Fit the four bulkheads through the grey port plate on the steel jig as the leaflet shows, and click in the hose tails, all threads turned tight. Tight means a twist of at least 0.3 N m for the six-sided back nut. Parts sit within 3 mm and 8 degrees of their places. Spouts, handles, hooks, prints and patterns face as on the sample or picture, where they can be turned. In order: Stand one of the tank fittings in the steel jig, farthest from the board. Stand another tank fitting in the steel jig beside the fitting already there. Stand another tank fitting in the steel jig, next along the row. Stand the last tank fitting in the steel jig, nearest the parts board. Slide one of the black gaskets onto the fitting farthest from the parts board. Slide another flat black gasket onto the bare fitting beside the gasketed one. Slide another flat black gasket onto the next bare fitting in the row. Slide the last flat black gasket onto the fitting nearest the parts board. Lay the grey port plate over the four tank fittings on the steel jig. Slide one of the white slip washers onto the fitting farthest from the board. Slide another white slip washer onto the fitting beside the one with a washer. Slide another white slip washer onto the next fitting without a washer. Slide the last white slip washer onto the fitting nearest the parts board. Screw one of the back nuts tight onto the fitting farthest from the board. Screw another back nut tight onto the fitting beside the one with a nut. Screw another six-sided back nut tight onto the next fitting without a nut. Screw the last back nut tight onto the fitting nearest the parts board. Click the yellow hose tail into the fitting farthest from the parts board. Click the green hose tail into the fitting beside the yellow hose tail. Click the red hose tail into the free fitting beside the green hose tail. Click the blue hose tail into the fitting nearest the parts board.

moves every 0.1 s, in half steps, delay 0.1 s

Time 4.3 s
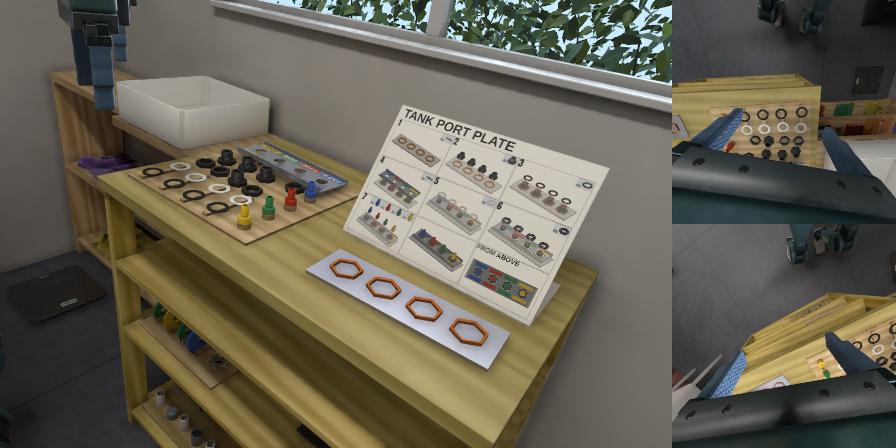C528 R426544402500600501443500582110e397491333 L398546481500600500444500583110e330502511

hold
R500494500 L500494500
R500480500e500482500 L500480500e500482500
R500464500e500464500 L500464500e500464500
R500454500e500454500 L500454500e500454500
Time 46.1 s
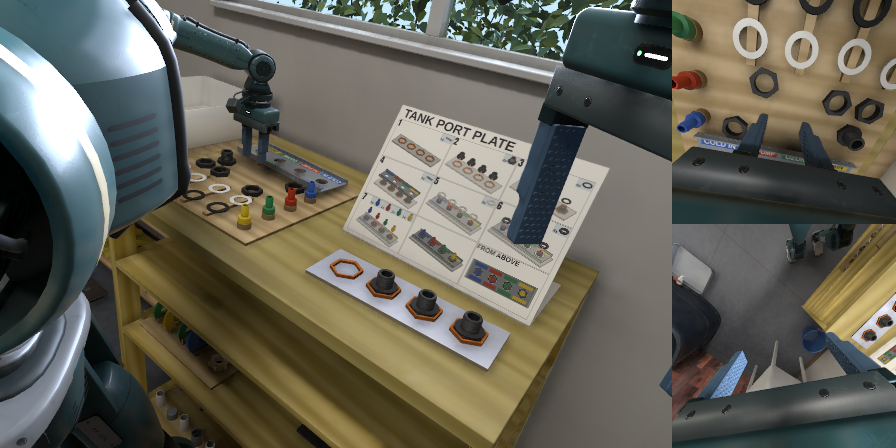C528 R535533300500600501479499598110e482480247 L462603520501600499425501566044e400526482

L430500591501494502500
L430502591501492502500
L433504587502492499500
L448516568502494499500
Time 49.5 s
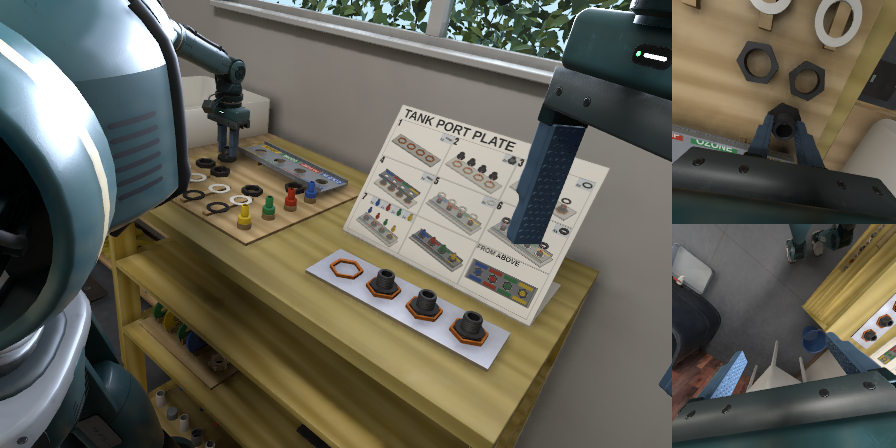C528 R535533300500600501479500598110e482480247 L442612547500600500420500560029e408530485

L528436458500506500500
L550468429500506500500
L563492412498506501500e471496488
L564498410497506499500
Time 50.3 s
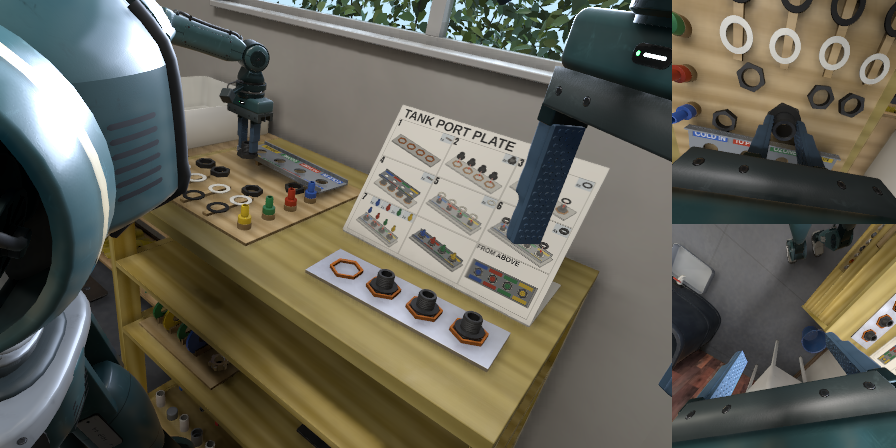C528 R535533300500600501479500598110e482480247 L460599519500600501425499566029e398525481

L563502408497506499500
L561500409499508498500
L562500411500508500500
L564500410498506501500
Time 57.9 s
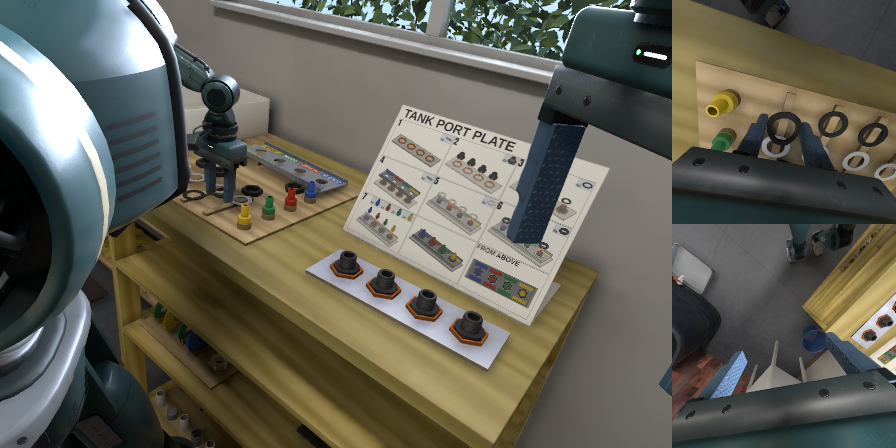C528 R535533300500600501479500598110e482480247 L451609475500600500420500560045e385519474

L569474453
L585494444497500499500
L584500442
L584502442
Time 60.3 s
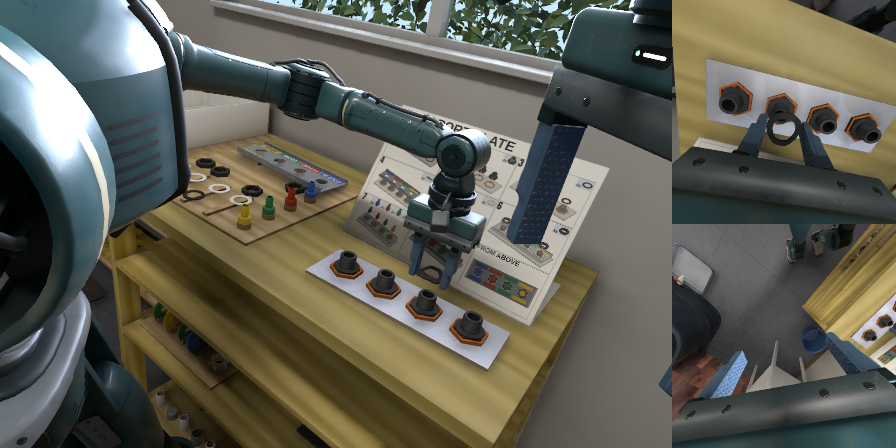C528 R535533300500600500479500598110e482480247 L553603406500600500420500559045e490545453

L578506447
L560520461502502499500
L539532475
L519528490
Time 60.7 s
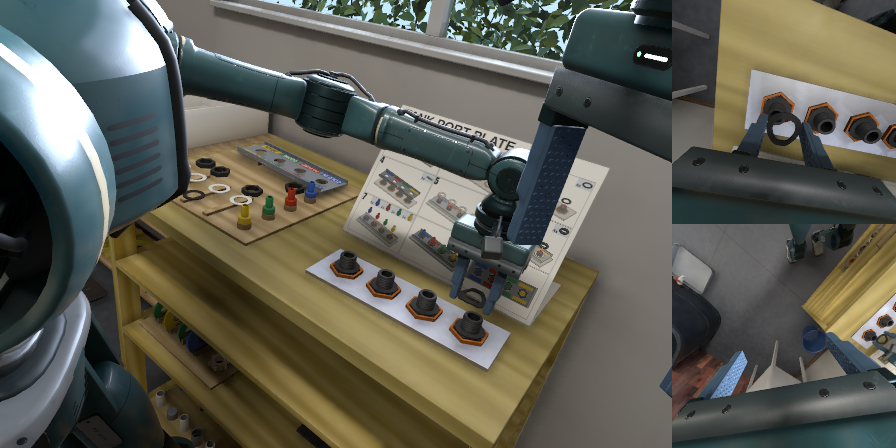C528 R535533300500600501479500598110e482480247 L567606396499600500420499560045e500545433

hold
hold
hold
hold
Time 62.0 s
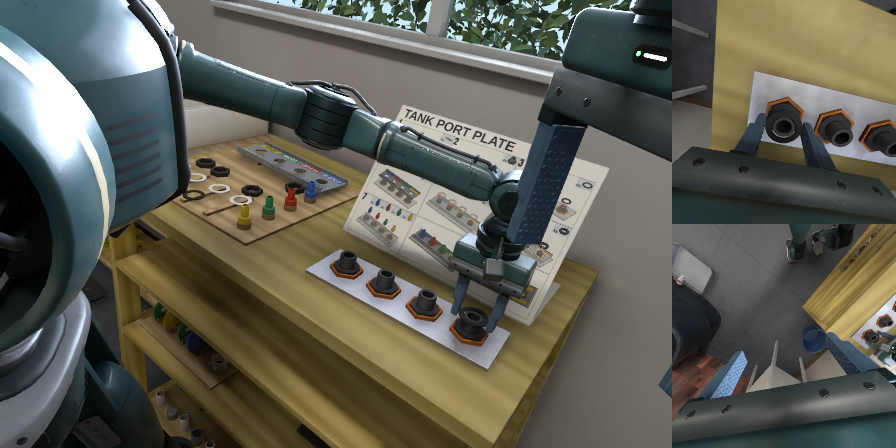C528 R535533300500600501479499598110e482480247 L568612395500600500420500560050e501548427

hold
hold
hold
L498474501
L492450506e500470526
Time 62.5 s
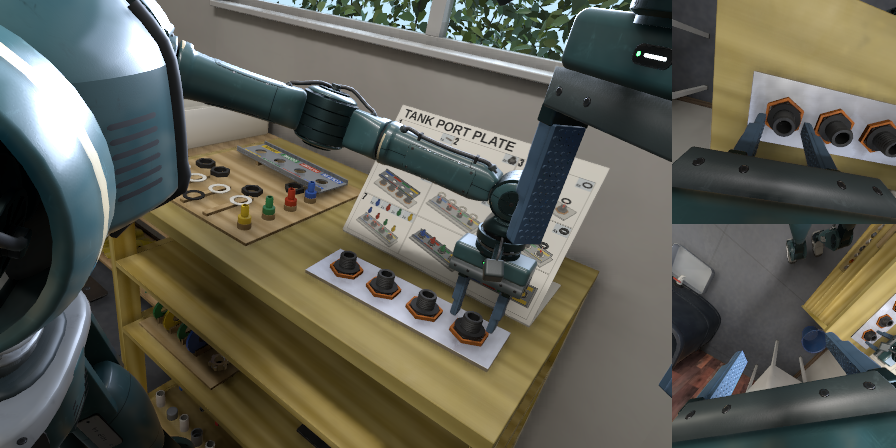C528 R535533300500600501479499598110e482480247 L568612395500600500420500560050e501548427

L463452526
L432472549500500500512
L413488561
L407496563
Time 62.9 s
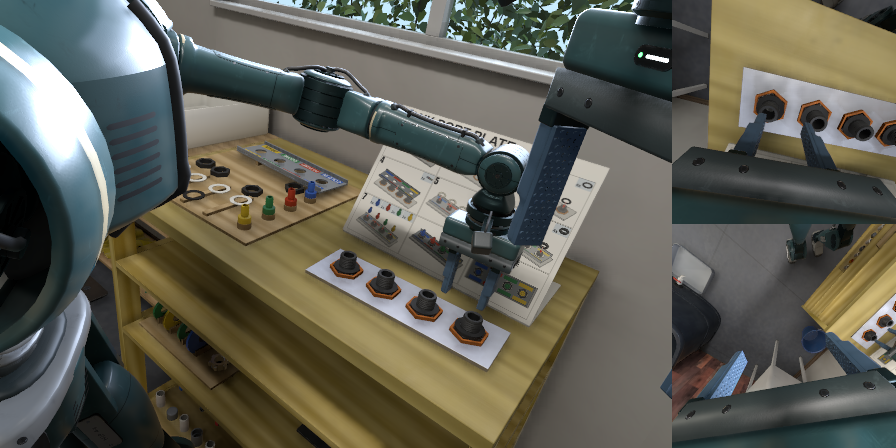C528 R535533300500600501479499598110e482480247 L561604400500600501420500560053e497544441

L406500564
L407500563e429496589
L407500563e424490582
L406500564
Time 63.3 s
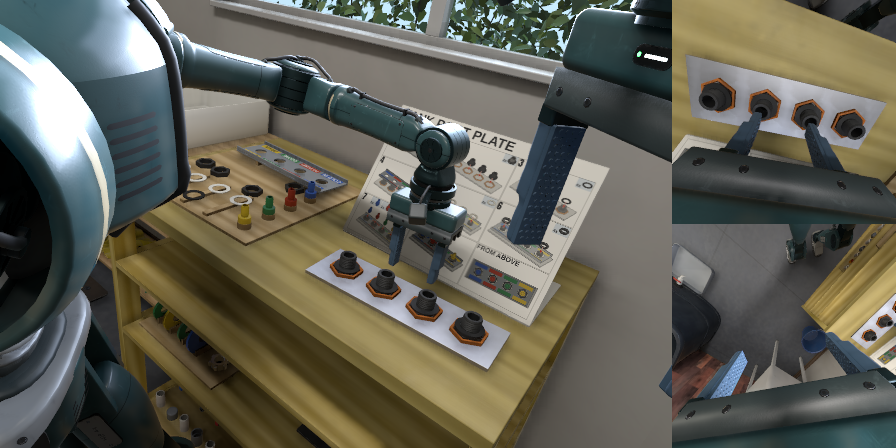C528 R535533300500600501479499598110e482480247 L542603413501600500420500560062e483544462

L406502564
L407502563
L407500563
L406500564
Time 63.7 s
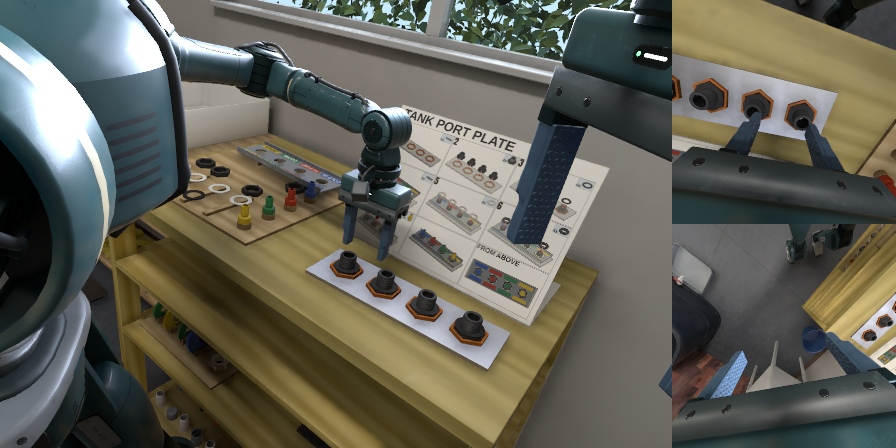C528 R535533300500600501479499598110e482480247 L522603427500600500420500560062e465542476

L407500563
L407500563
L408500565
L408500565
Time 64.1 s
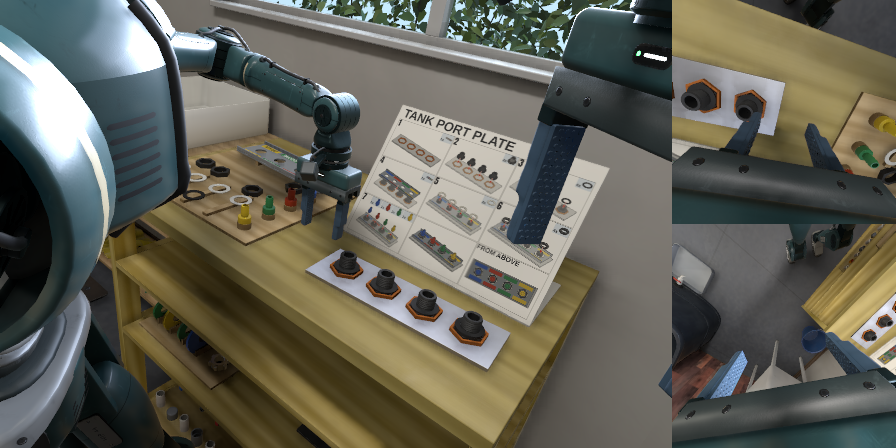C528 R535533300500600501479499598110e482480247 L503603440500600500420500560062e443539485

L407500563
L406500564
L406500564
L407500563503500501500
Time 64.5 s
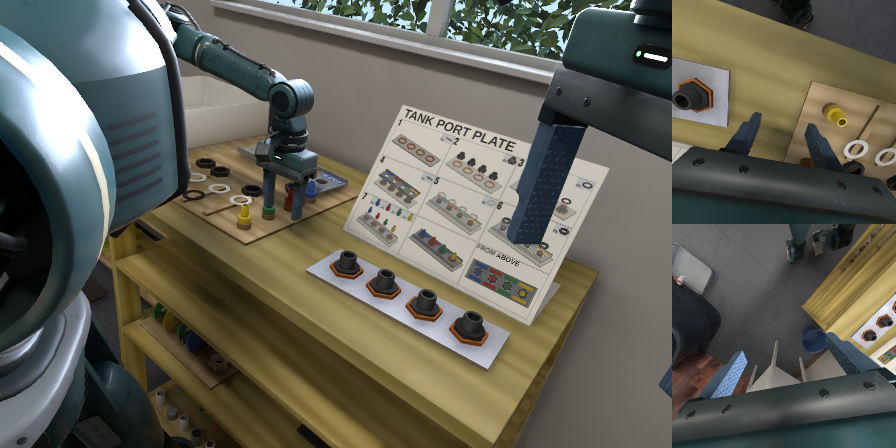C528 R535533300500600501479499598110e482480247 L483603453500600500420500560062e417532487

L407500563e389460465
L406498564e393464454
L406498564
L406500564
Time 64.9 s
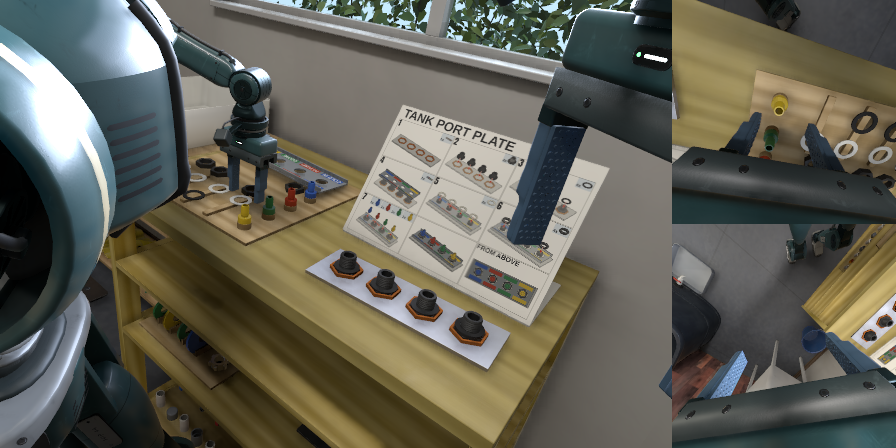C528 R535533300500600501479499598110e482480247 L464603467500600500420500560062e394523479

L406500564
L407502563e438474446
L414520558e453484457
L428540550e477494477
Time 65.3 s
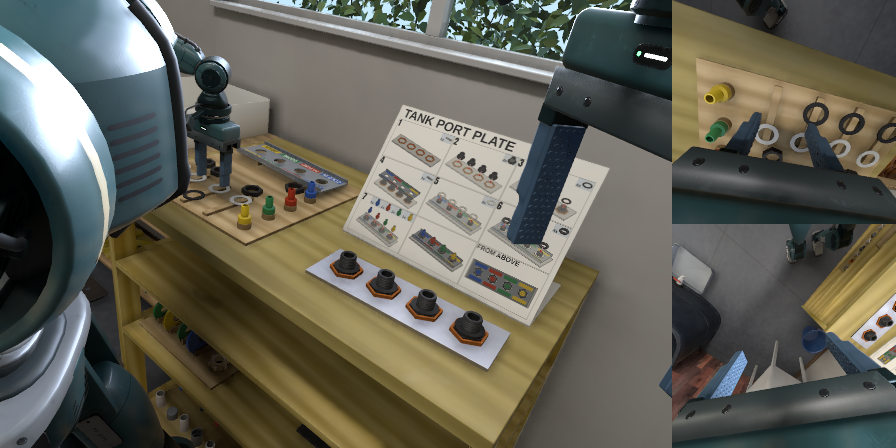C528 R535533300500600501479499598110e482480247 L445603480500600500420500560062e378516468

L454554530501500502500e500502500
L481552512e509510511
L496534502
L500512500
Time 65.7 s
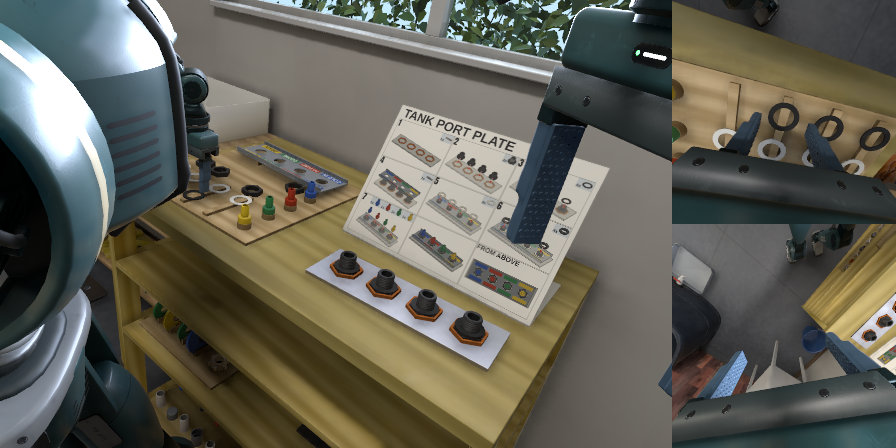C528 R535533300500600501479499598110e482480247 L435613487500600500420500560062e376516466

hold
hold
L503508501
L504518500
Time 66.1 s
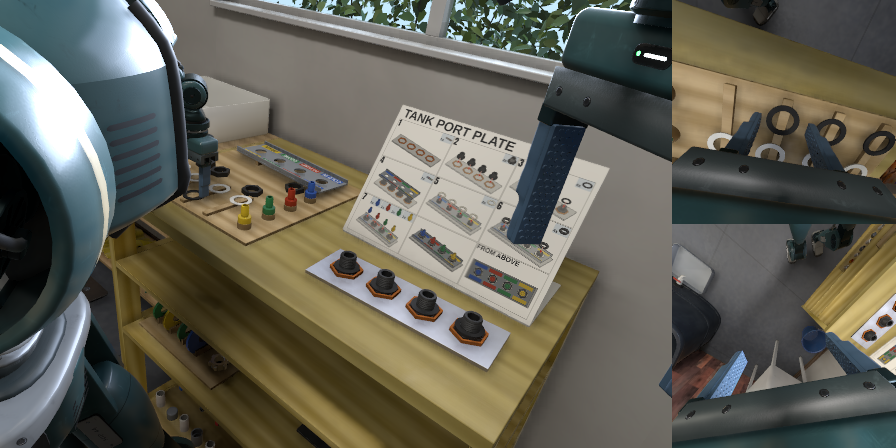C528 R535533300500600501479499598110e482480247 L435615487500600500420500560062e376516466

L503522501
L500518500
L500510500
hold
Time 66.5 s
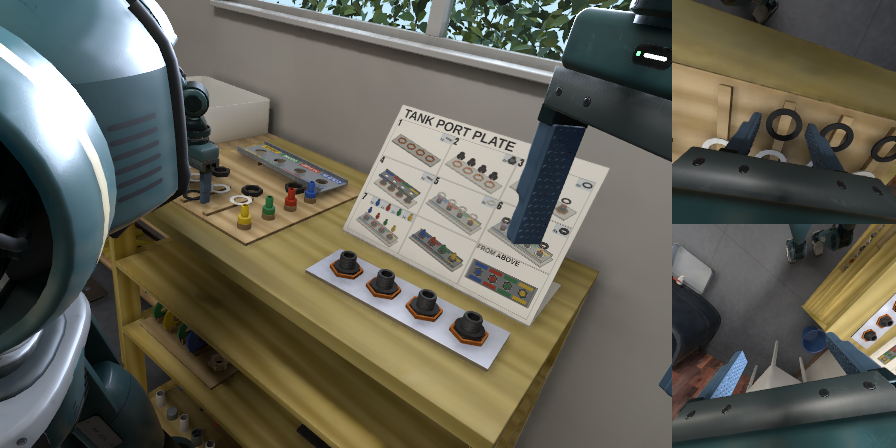C528 R535533300500600501479500598110e482480247 L435619487500600500420500560062e378517468

hold
L500500500500500500483
hold
hold
hold
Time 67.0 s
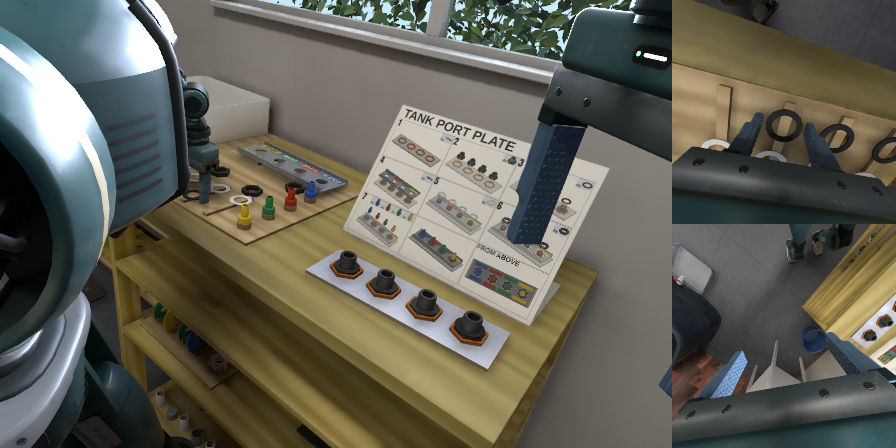C528 R535533300500600501479499598110e482480247 L435619487500600500420500559053e378518469

hold
hold
L500482500
L502460499
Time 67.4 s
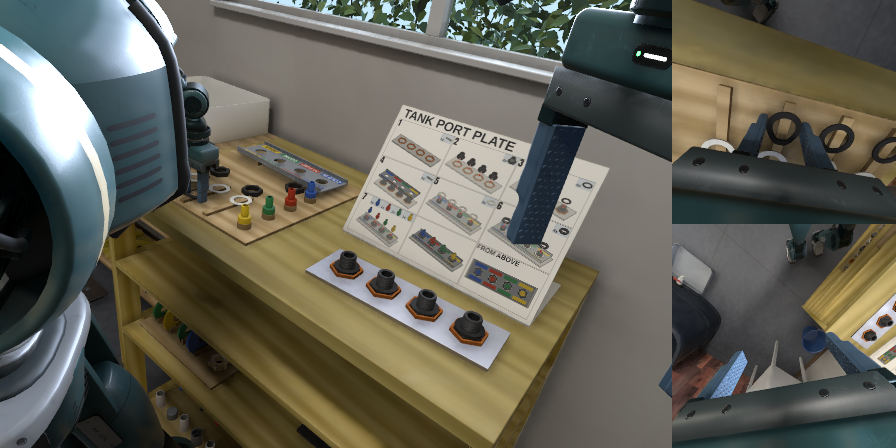C528 R535533300500600501479500598110e482480247 L435619487500600500420500559045e378518469

L505432496
L515420489e476486475
L540442472
L568474456
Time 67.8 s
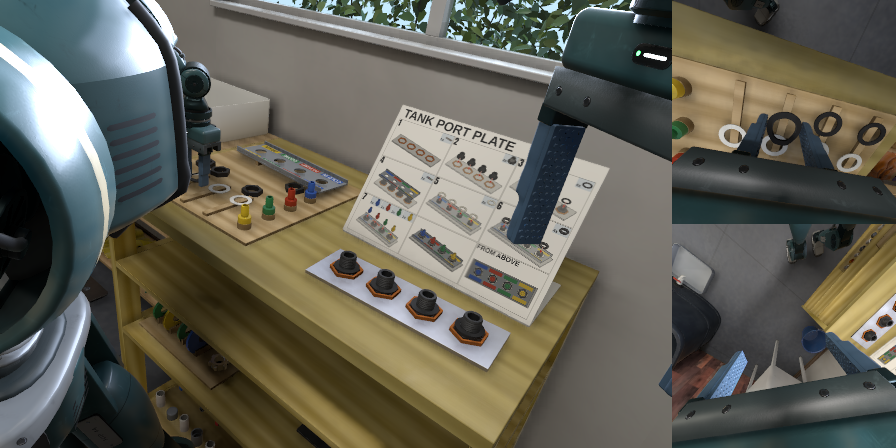C528 R535533300500600501479500598110e482480247 L436607486500600500420500560045e374514464

L583494445
L587500443
L585502444499500498500
L584502442
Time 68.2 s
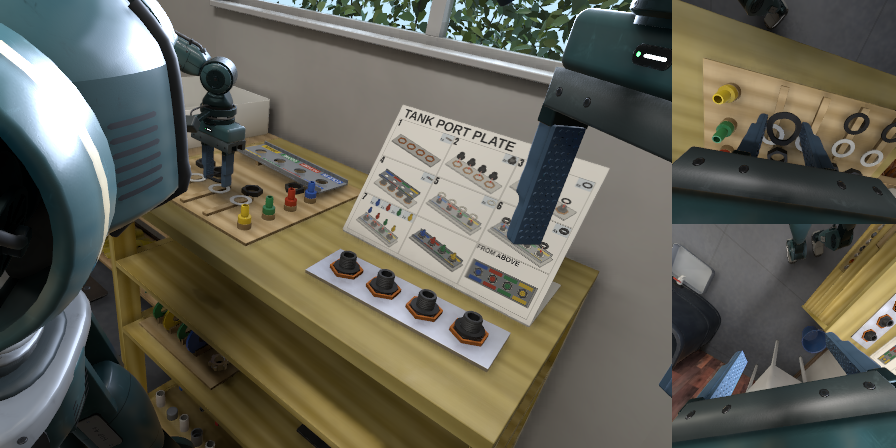C528 R535533300500600500479500598110e482480247 L452603476500600500420499560045e383517472

L584500442
L584500442
L585500444
L585502444
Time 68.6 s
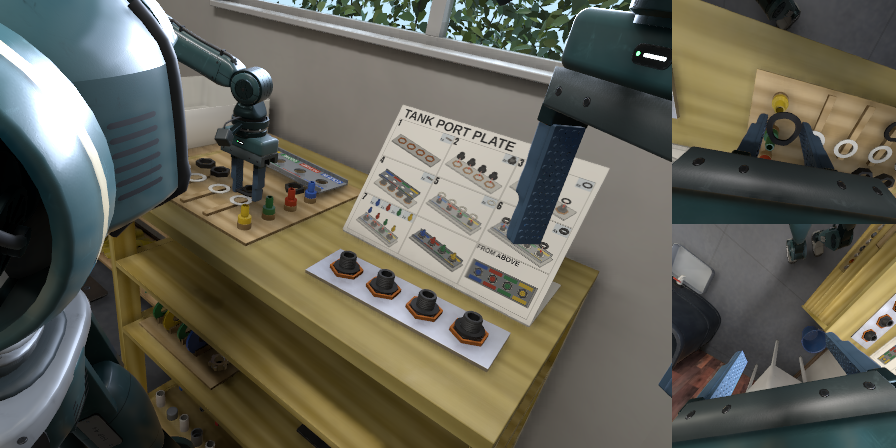C528 R535533300500600501479500598110e482480247 L469603464500600500420500560045e400524482

L584502442
L584500442
L582500443497500499500
L583500445e605528496
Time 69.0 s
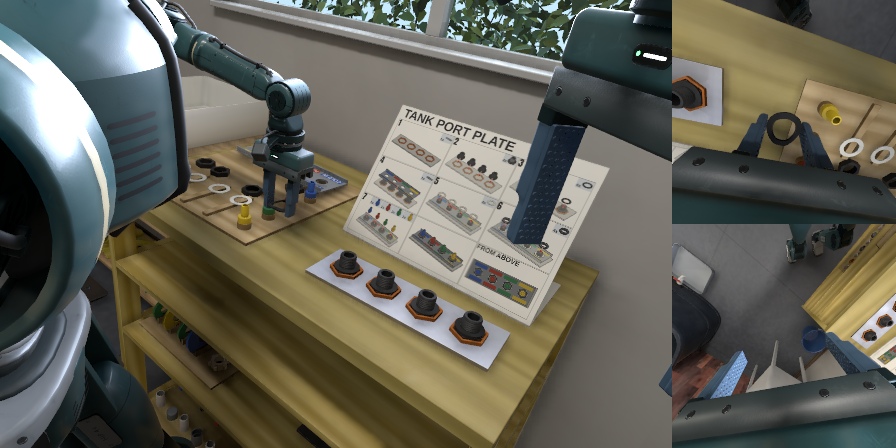C528 R535533300500600500479500598110e482480247 L486603452500600501420499560045e422533487

L583500445
L584500442
L582500443
L582500443
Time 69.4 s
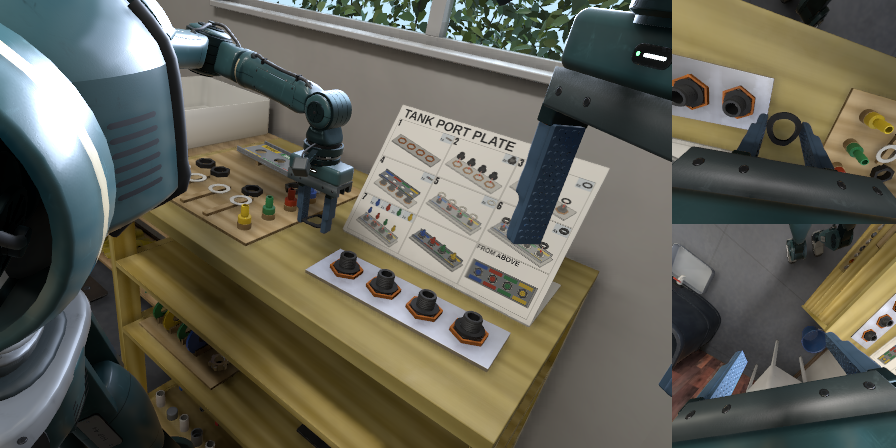C528 R535533300500600500479500598110e482480247 L504603440500600500420500560045e444539485

L583500445
L582500443e589508458
L582500443
L582500443
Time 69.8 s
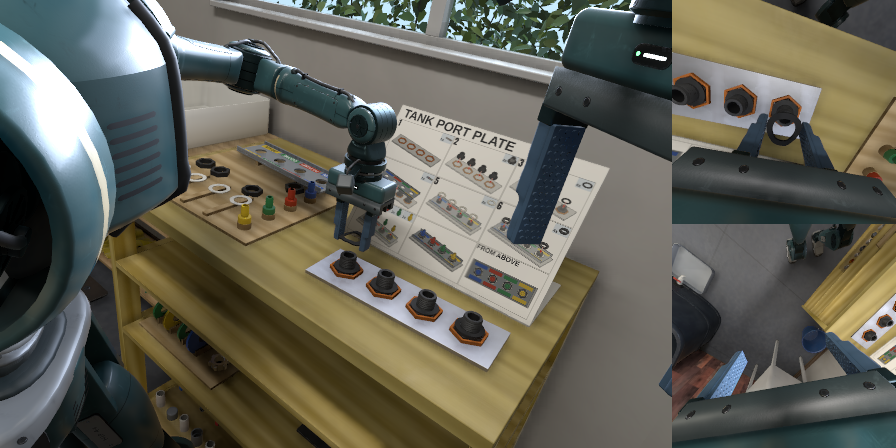C528 R535533300500600500479500598110e482480247 L521603428500600500420500560045e464543477

L583500445
L583502445
L581504446
L578506447
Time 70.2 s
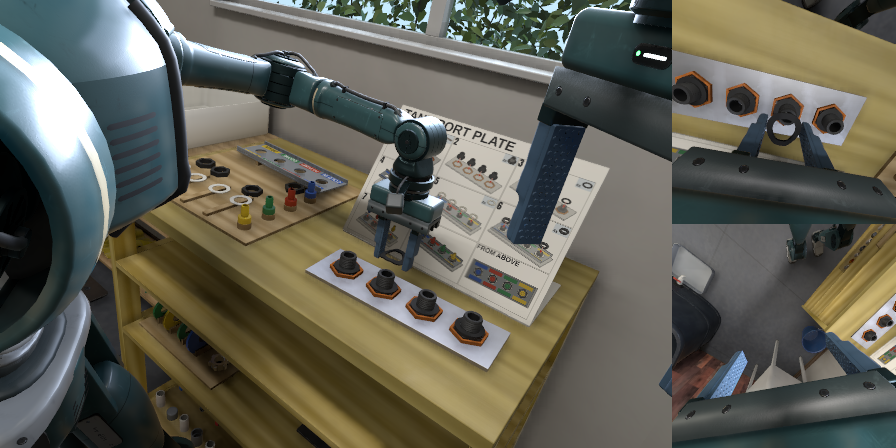C528 R535533300500600500479500598110e482480247 L539603416500600500420500560045e481544465

L559520460
L537532475
L518528490
hold
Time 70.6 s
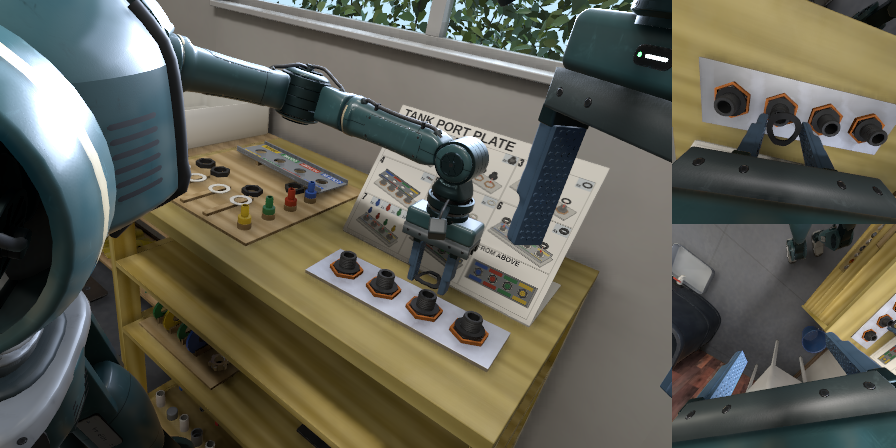C528 R535533300500600501479500598110e482480247 L551607407500600500420500560045e490547452

hold
hold
hold
hold
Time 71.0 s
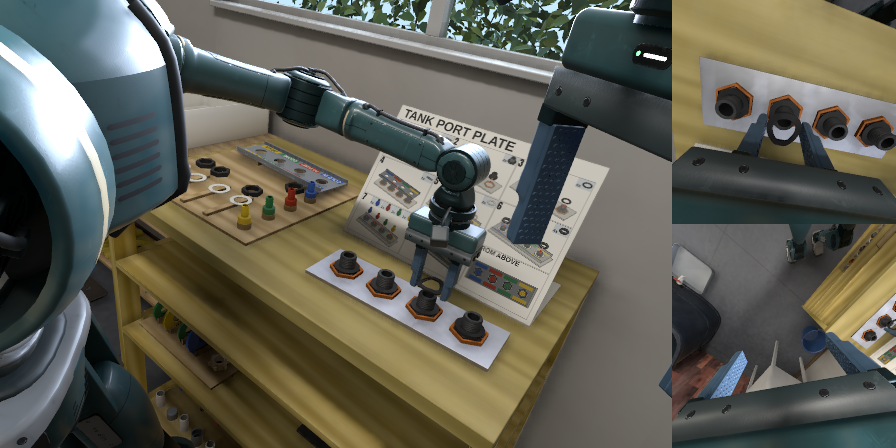C528 R535533300500600501479500598110e482480247 L552608407500600500420500560045e491547451

L499500503
hold
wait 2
L499508498
L499516498
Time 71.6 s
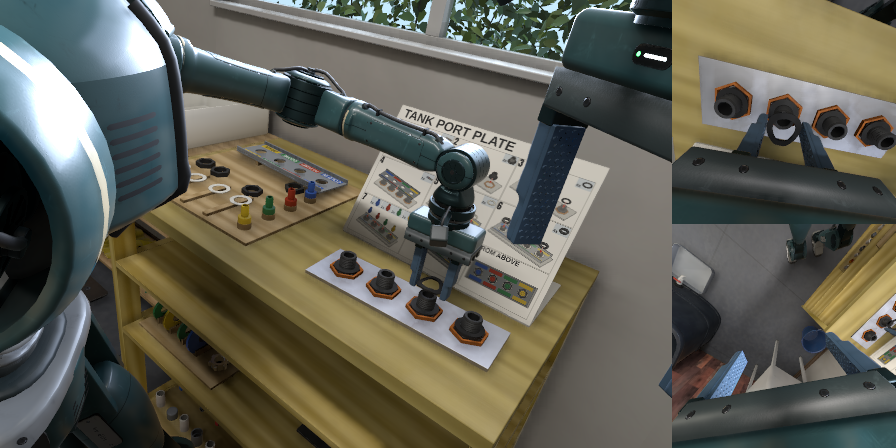C528 R535533300500600501479499598110e482480247 L552608407500600500420500560045e491547451

L499518498
L500514500
L500508500
L500504500500500500505
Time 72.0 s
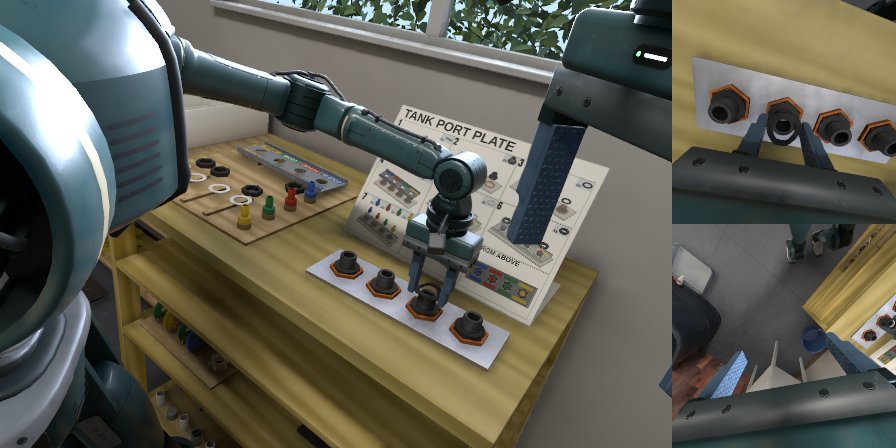C528 R535533300500600501479499598110e482480247 L552612407500600500420500560045e490549451

hold
hold
hold
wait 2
L500490500500524500500e502484504
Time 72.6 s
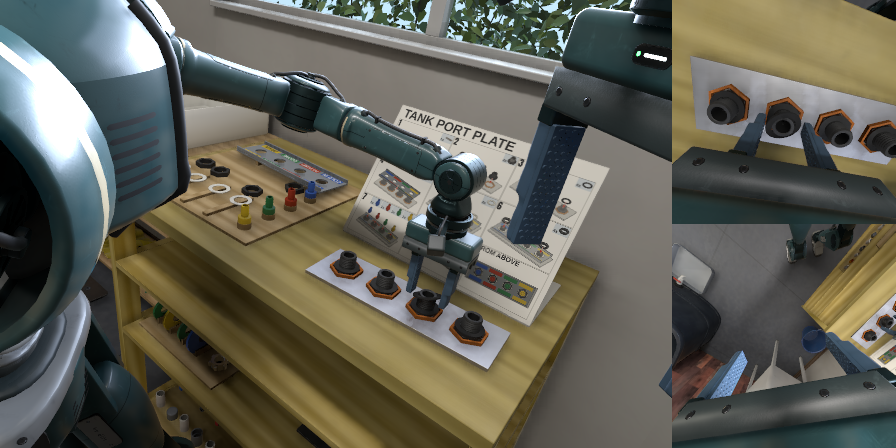C528 R535533300500600501479499598110e482480247 L552612407500600500420500560050e490549451

L502480499500550500500
L502472499500570500500
L498474501500580500500
L501480506500584500500
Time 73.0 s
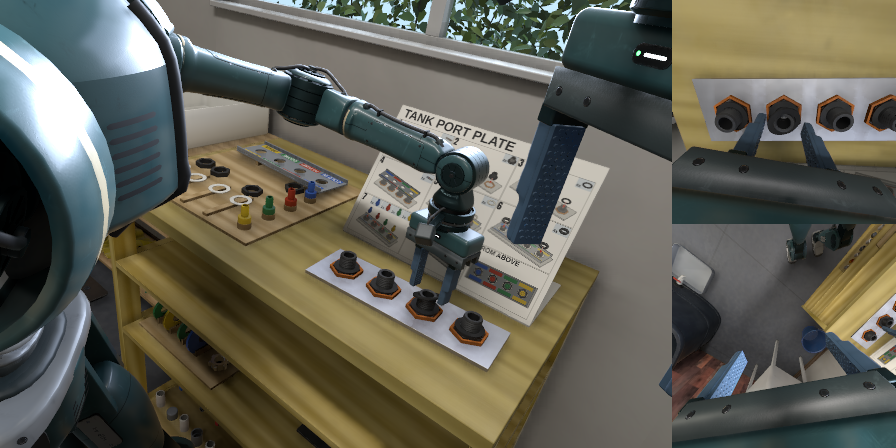C528 R535533300500600501479500598110e482480247 L552609407500600500442500581050e491546451

L499490509500580500488
L501496506500552500500
hold
L500500500
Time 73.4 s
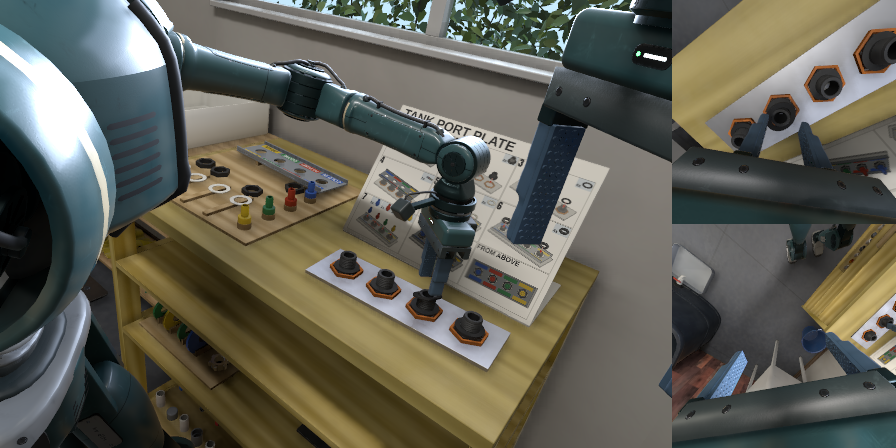C528 R535533300500600501479500598110e482480247 L552606408500600500490500600038e490545453

hold
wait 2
L500502500
L499506498
L501510497
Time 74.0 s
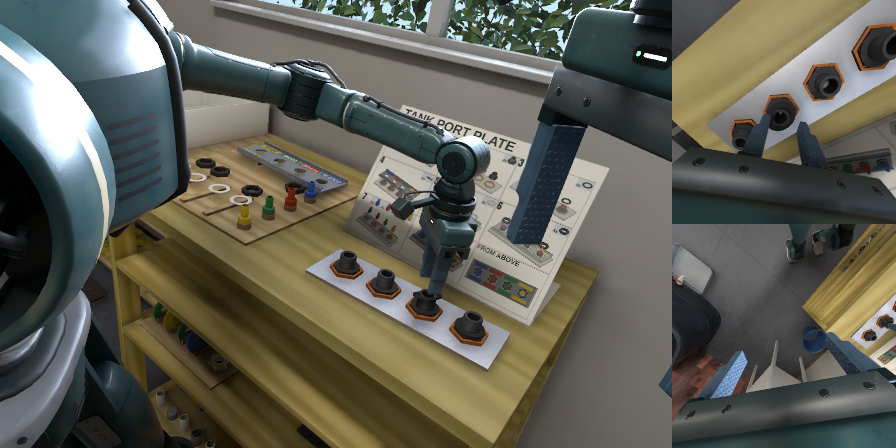C528 R535533300500600501479499598110e482480247 L552606408500600500491500600038e490545453

L501512497
L500512496
L499510494
L500510496
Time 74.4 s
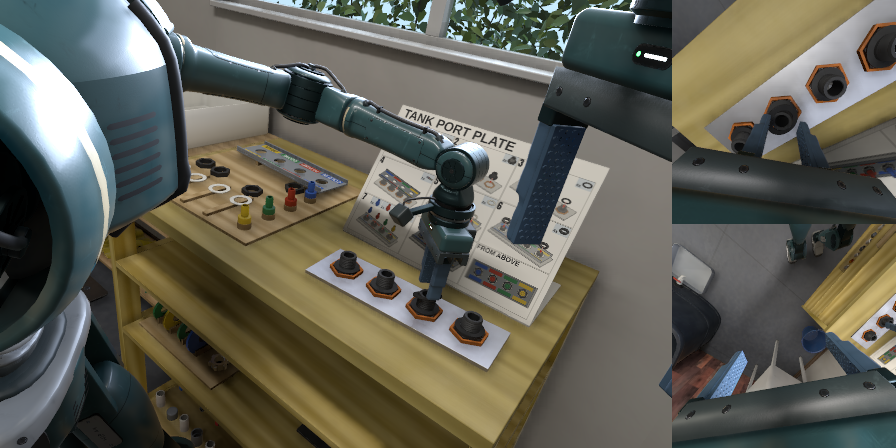C528 R535533300500600501479499598110e482480247 L552608408500600500491500600038e491546452

L501510497
L500510500
L500510500
L500510500
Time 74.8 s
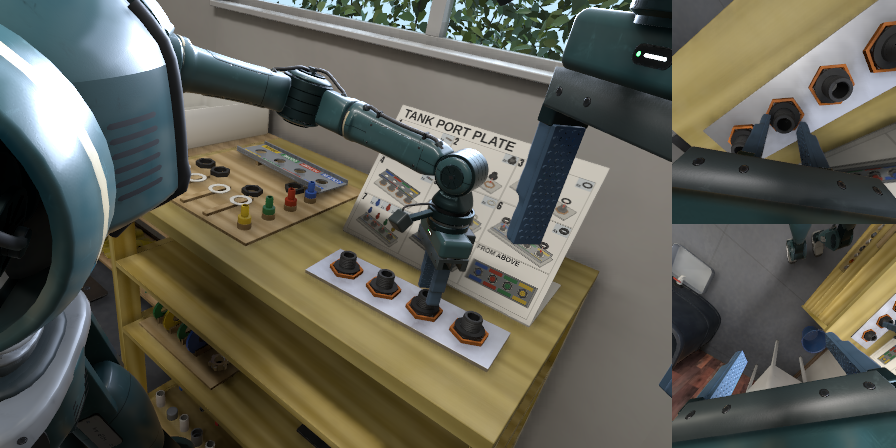C528 R535533300500600501479499598110e482480247 L552610407500600500491500600038e491547451

hold
hold
hold
hold
L500490500e504488500
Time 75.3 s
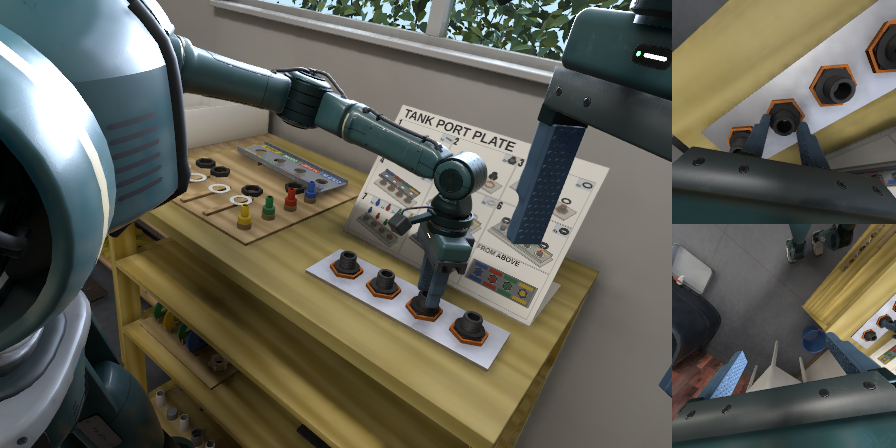C528 R535533300500600501479499598110e482480247 L552611407500600500491500600038e491548451

L500480500500500500516
L501484502
hold
hold
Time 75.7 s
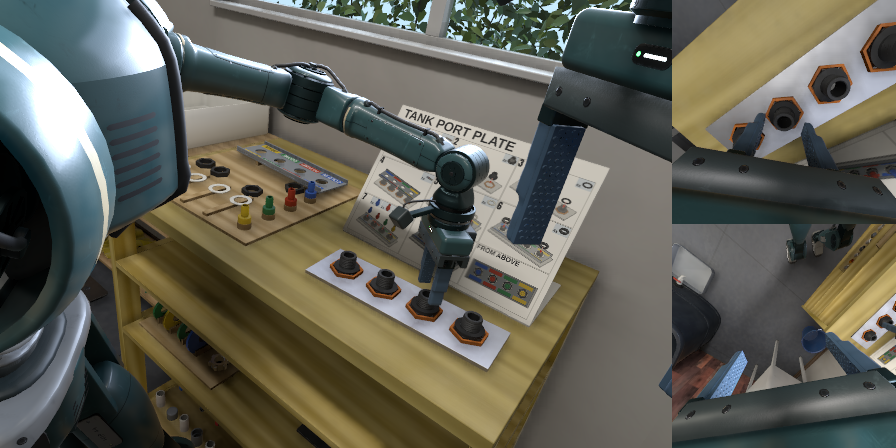C528 R535533300500600501479499598110e482480247 L552609407500600500491500600054e491545452

hold
hold
L490476507500498500500
L476458515500494500500
L448464535500488500500
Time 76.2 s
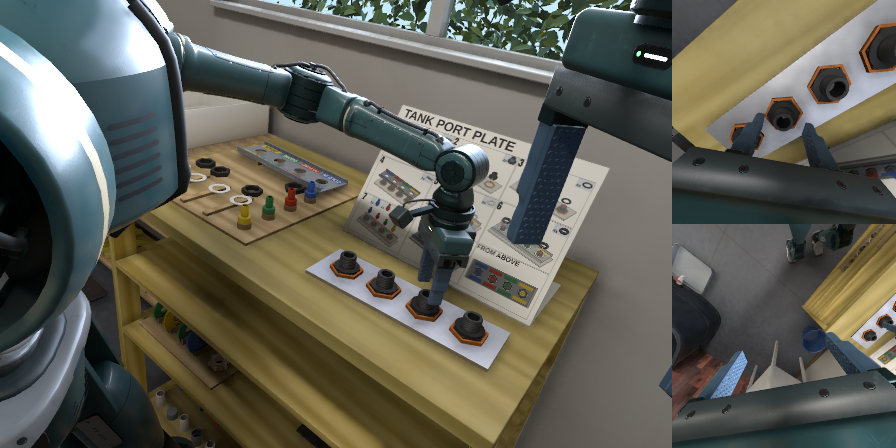C528 R535533300500600501479499598110e482480247 L551607408500600500491500600054e491545453

L421486555500484500508
L406498566501484502500
L403500568501484502500
L403500568500484500500e407486572
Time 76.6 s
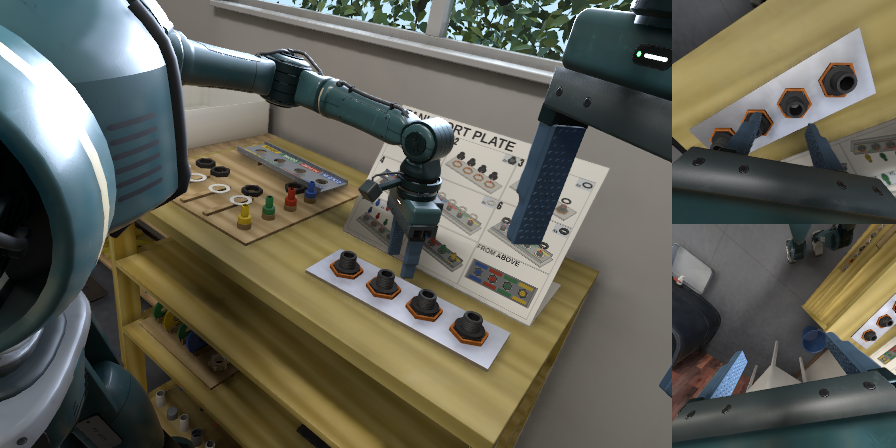C528 R535533300500600501479499598110e482480247 L537603418501600500481500598062e479543466

L403502568500484500500
L403500568499484503500
L404502565499484503500
L405500567501484502500
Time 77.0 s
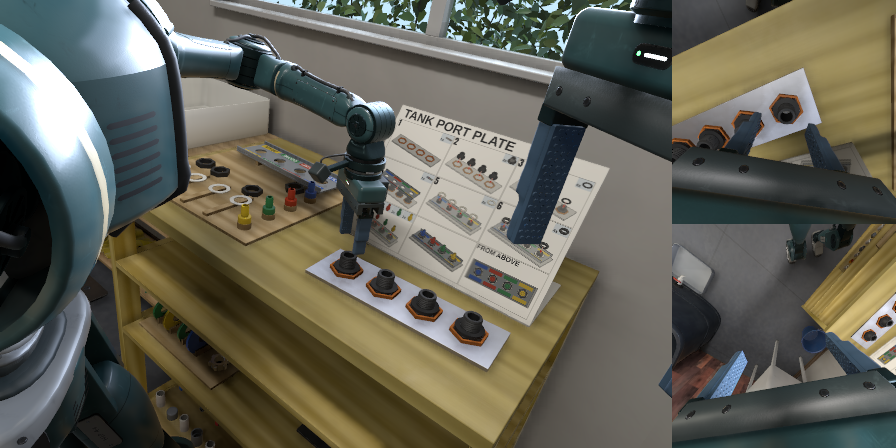C528 R535533300500600501479499598110e482480247 L517603432501600500469500595062e459540480

L403500568501486502500
L403500568500486500500
L405500567500484500500
L405500567501484502500
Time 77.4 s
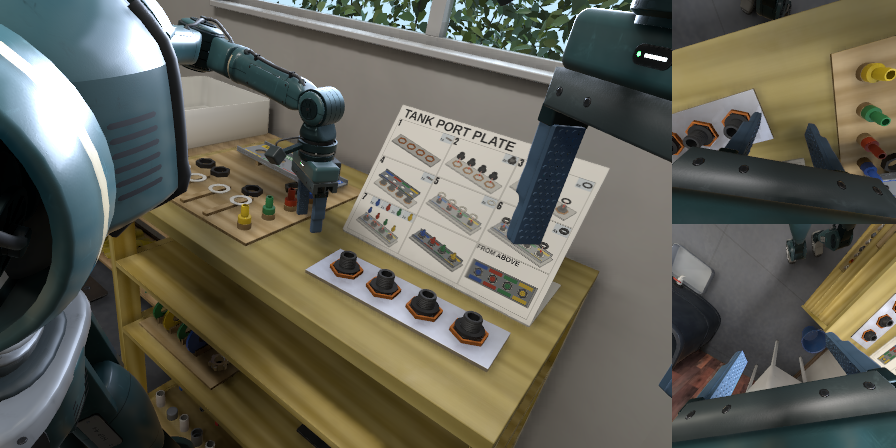C528 R535533300500600501479499598110e482480247 L496603446501600500459500591062e434536487

L403500568501484502500
L403500568501484502500
L403500568501484502500e382464468
L403500568500484500500
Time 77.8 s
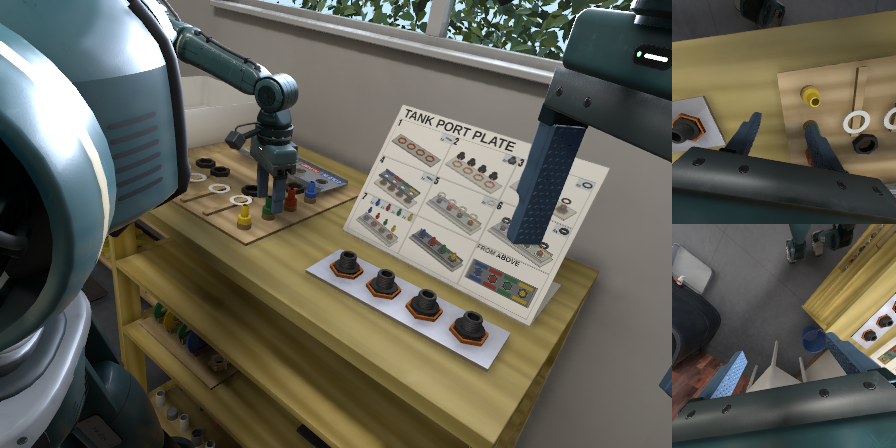C528 R535533300500600501479499598110e482480247 L476603460500600500449500586062e408528485

L403498568500484500500
L403498568501484502500
L403500568501484502500e419470443
L403500568501484502500e430476443
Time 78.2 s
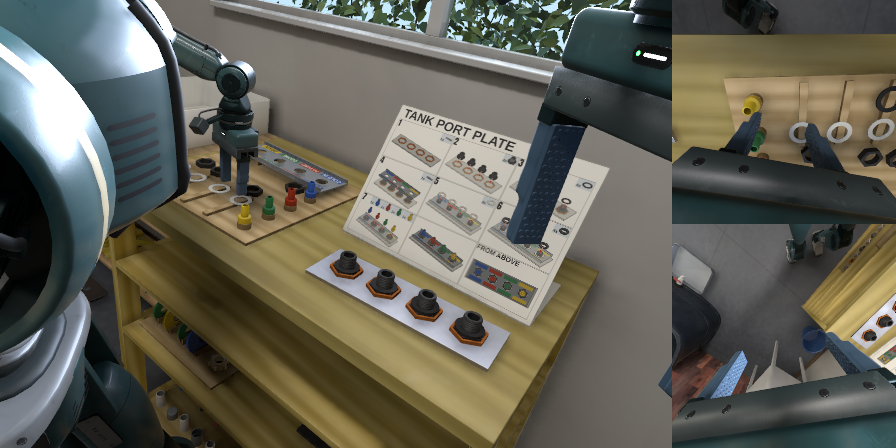C528 R535533300500600501479499598110e482480247 L456603474500600500439500579062e386520475

L403498568502484499500e439478443
L402498566500484500500e449480448
L404504565501484502500e460488456
L411520562501486502500
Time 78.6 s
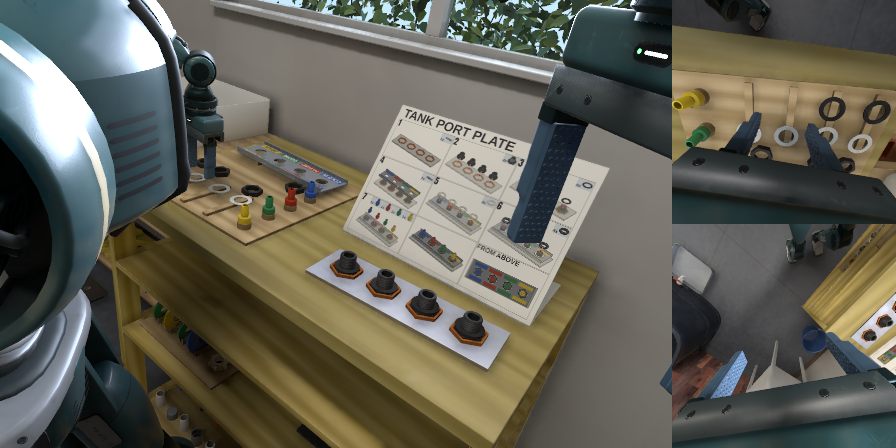C528 R535533300500600501479499598110e482480247 L436603488501600500430501571062e372516463

L422538553501486502500
L450552535500484500500
L480554515502484499500
L497536503
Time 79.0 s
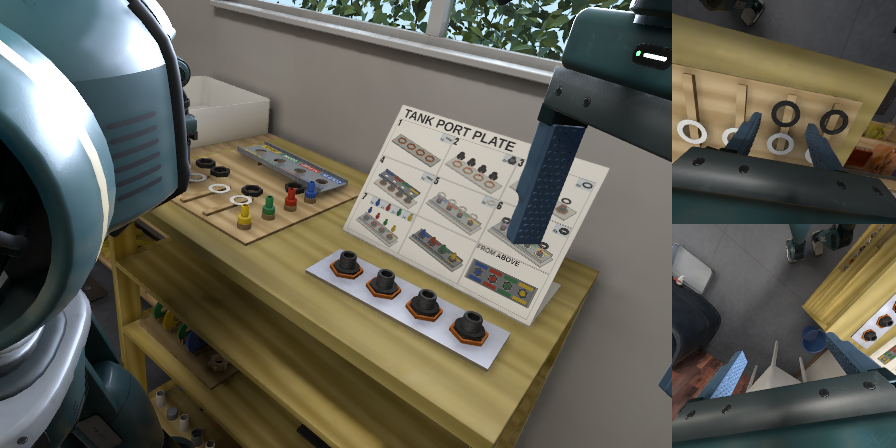C528 R535533300500600501479499598110e482480247 L421610499500600499422501563062e369516459

L500514500
hold
hold
hold
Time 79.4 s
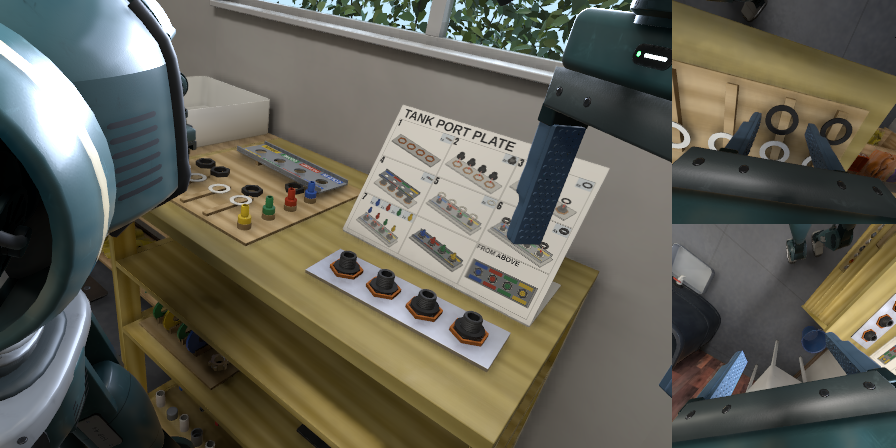C528 R535533300500600501479499598110e482480247 L420615499500600500420500560062e370518461

L503508501
L504518500
L504522500
L502520499
hold
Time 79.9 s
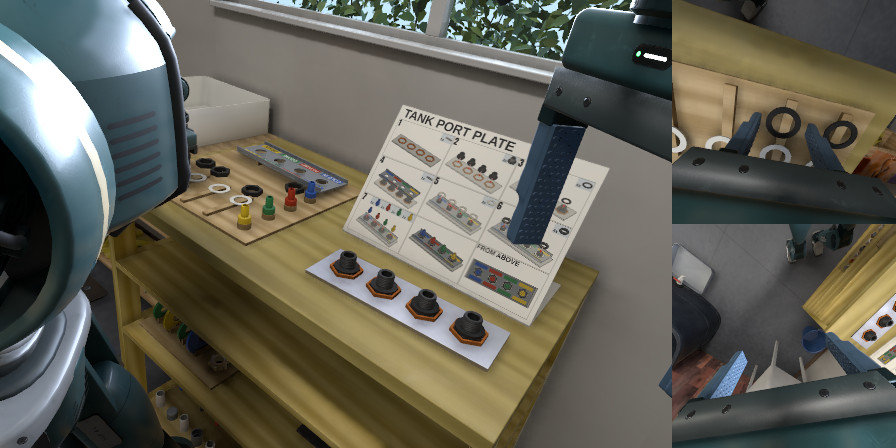C528 R535533300500600501479499598110e482480247 L421618499500600500420500560062e371518462

L500504500
hold
L500500500500498500483
hold
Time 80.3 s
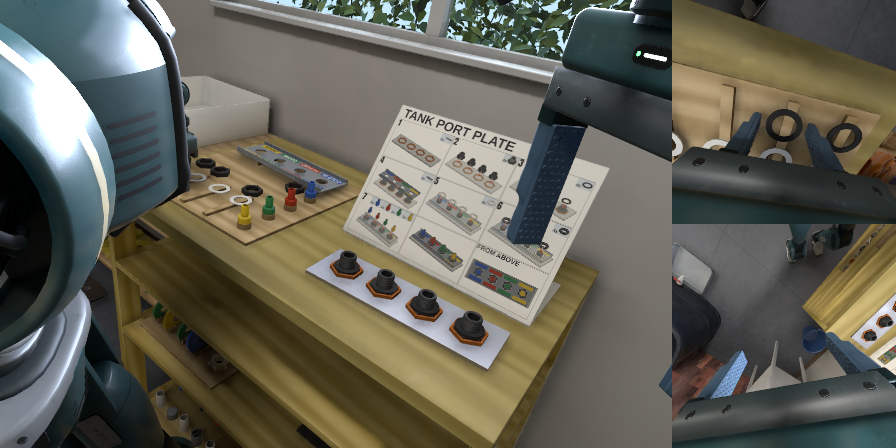C528 R535533300500600501479499598110e482480247 L421619499500600500420500560062e372519463

hold
hold
hold
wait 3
L500482500e492498491
